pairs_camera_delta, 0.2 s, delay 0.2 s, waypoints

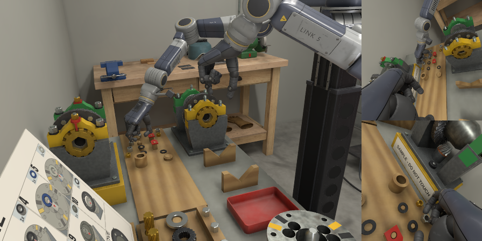R -148 71 1041, 5 92 38, -68 31 -66, 20, tips 16 22 106, 17 72 108, 6 43 74, -10 40 66, -21 39 60. L 98 -73 716, 5 92 39, 73 23 -65, 28, tips 15 -17 124, 15 -76 125, 6 -44 74, -10 -40 66, -21 -39 60. Base. Camera 505, -5 -92 -39

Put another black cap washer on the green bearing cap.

R: position x=+0 y=+6 z=+2 rotation rx=+0.0 ry=-0.2 rz=+0.2 grip=+1 thumb thumb_x=+1 thumb_y=+0 thumb_z=+0 middle middle_x=+0 middle_y=+0 middle_z=+0 ring ring_x=+0 ring_y=+0 ring_z=+0 little little_x=+0 little_y=+0 little_z=+0 | L: position x=+0 y=-1 z=+0 rotation rx=+0.2 ry=+0.5 rz=+0.7 grip=-1 thumb thumb_x=+0 thumb_y=+0 thumb_z=+0 index index_x=+0 index_y=+1 index_z=+0 middle middle_x=+0 middle_y=+0 middle_z=+1 little little_x=+0 little_y=+1 little_z=-1 | base forward=+0 left=+0 turn_left=+0.0
